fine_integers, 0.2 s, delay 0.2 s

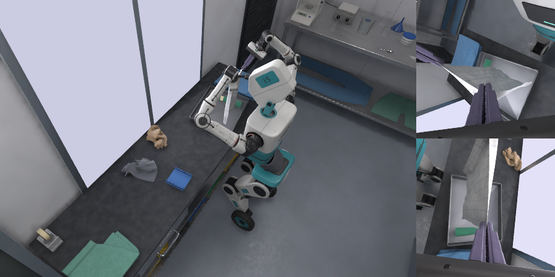R 400 -253 413, 31 35 -88, 93 7 35, 2. L 343 -39 432, 17 -56 -81, -57 62 -54, 3. Base. Camera -290 1231 1639, 33 -53 -78, -81 -58 6
39960,-25300,41337,20034,22982,7574,191,34324,-3929,43180,9679,-28090,9521,255,0,0,0

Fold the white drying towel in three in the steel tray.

40178,-25110,41147,19957,22941,7551,0,34439,-3787,42813,7579,-29524,9216,0,-6,-1,0
